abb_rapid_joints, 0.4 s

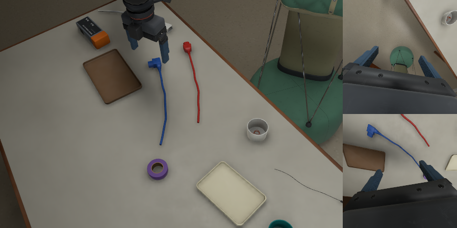R joints 107 61 -95 106 -80 96 -125, 739 -378 215, 1 0 -100, 18 98 1, 101. L joints 108 51 -88 122 108 -98 72, 614 184 260, 0 0 -100, 0 -100 0, 110. Torso joints 528. Camera 1341 56 885, -50 -33 -80, -42 90 -11
T_ROB_R: MoveAbsJ [107.3,61.3,-95.4,105.8,-80.0,96.3,-124.7], vmax, fine, tool0;
T_ROB_R: g_MoveTo 101.0;
T_ROB_L: MoveAbsJ [108.0,51.5,-87.5,121.8,108.0,-97.9,71.9], vmax, fine, tool0;
T_ROB_L: g_MoveTo 110.0;
Set_torso [527.9];

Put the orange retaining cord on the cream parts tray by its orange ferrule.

T_ROB_R: MoveAbsJ [106.3,55.4,-97.1,108.3,-80.9,90.8,-95.0], vmax, fine, tool0;
T_ROB_R: g_MoveTo 77.0;
T_ROB_L: MoveAbsJ [108.1,51.4,-87.5,121.8,108.1,-98.0,72.0], vmax, fine, tool0;
